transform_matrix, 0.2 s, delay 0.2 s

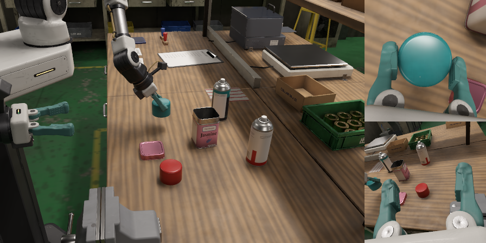R 378 -31 300, 55 83 -7, 84 -55 -1, 72. L 259 431 104, 35 44 -83, 79 -62 0, 65. Camera 859 -357 624, -46 72 -52, 83 56 3
right matrix: 0.049 0.836 0.547 0.378 0.051 -0.549 0.834 -0.031 0.998 -0.012 -0.069 0.300; gripper: 0.072
left matrix: 0.511 0.787 0.347 0.259 0.653 -0.618 0.439 0.431 0.560 0.002 -0.829 0.104; gripper: 0.065

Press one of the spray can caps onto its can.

right matrix: 0.049 0.835 0.547 0.379 0.051 -0.549 0.834 -0.031 0.997 -0.013 -0.070 0.300
left matrix: 0.510 0.789 0.343 0.301 0.654 -0.615 0.440 0.491 0.558 0.000 -0.830 0.162; gripper: 0.056
